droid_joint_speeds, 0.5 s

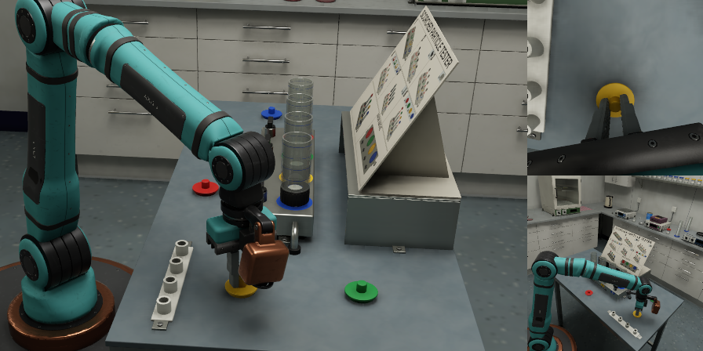R joints 8 5 103 0 72 20, 688 -92 26, 0 0 -100, 48 88 0, 16. Base. Camera 1331 -956 753, -51 74 -44, 81 58 2

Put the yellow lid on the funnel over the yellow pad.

[-0.06, -0.08, -0.05, 0.00, 0.13, 0.05, 1.00, 0.000, 0.000, 0.000]
